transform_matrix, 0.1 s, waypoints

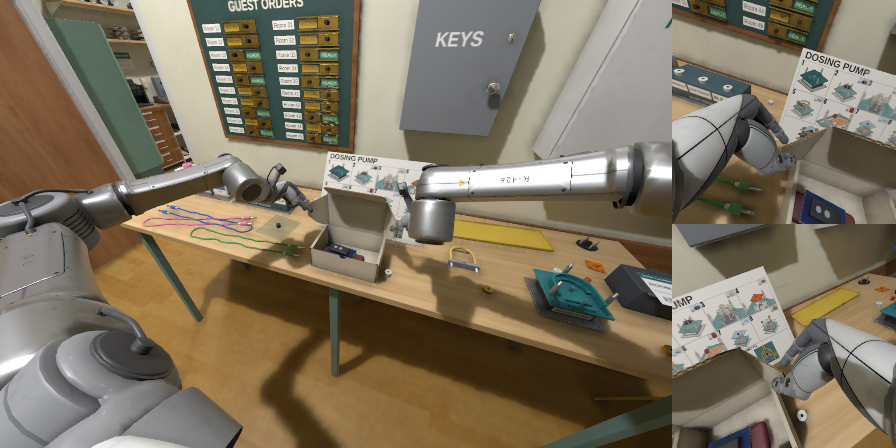R 673 120 975, 32 63 -71, 83 -55 -11, 10, tips 16 32 134, 16 70 136, 7 47 80, -11 43 71. L 648 412 975, 40 -59 -71, -78 -62 8, 9, tips 16 -33 134, 16 -68 135, 7 -48 80, -11 -44 71. Base. Head 27 36. Camera 133 43 1363, 71 37 -59, 46 -89 0
right matrix: 0.454 0.831 0.322 0.673 0.553 -0.546 0.630 0.120 0.699 -0.108 -0.707 0.975; gripper: 0.010; thumb: 0.016 0.032 0.134; index: 0.016 0.070 0.136; middle: 0.007 0.047 0.080; ring: -0.011 0.043 0.071
left matrix: 0.484 -0.779 0.399 0.648 -0.519 -0.622 -0.586 0.412 0.705 0.077 -0.705 0.975; gripper: 0.009; thumb: 0.016 -0.033 0.134; index: 0.016 -0.068 0.135; middle: 0.007 -0.048 0.080; ring: -0.011 -0.044 0.071
base: 0.000 0.000 0.000
head: 0.478 0.630

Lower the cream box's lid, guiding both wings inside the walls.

right matrix: 0.458 0.824 0.333 0.677 0.547 -0.557 0.625 0.122 0.701 -0.104 -0.706 0.975; gripper: 0.008; thumb: 0.016 0.035 0.134; index: 0.017 0.067 0.136; middle: 0.007 0.047 0.079
left matrix: 0.484 -0.779 0.398 0.649 -0.519 -0.622 -0.586 0.410 0.704 0.077 -0.706 0.975; gripper: 0.007; thumb: 0.016 -0.035 0.134; index: 0.017 -0.066 0.135; middle: 0.007 -0.047 0.080
head: 0.477 0.630
